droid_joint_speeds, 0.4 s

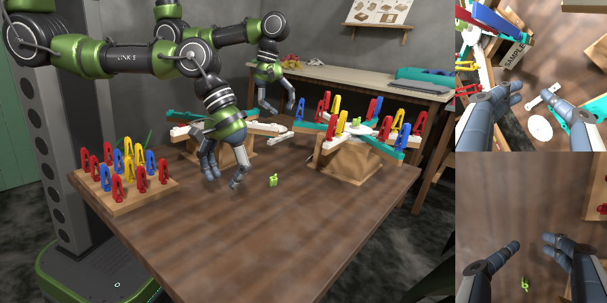R joints -14 3 90 -19 -58 -149, 543 -137 58, 0 0 -100, -98 20 0, 36, tips 0 -27 145, 12 26 147, -12 26 147. L joints 6 4 99 11 -113 18, 539 253 115, 48 6 -87, -80 -37 -47, 28, tips 0 23 145, 12 -22 147, -12 -22 147. Torso joints 684. Base. Camera 770 -590 354, -40 82 -42, 89 46 5

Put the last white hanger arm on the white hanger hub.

[0.00, 0.00, 0.00, 0.00, 0.00, 0.00, 0.72, 0.000, 0.000, 0.000, 0.000, 0.000, 0.000, 0.000, 0.000, 0.000, 0.05, 0.04, -0.10, -0.51, 0.00, -0.79, 0.78, 0.000, 0.000, 0.000, 0.000, 0.000, 0.000, 0.000, 0.000, 0.000, 0.000, 0.000, 0.000, 0.000]
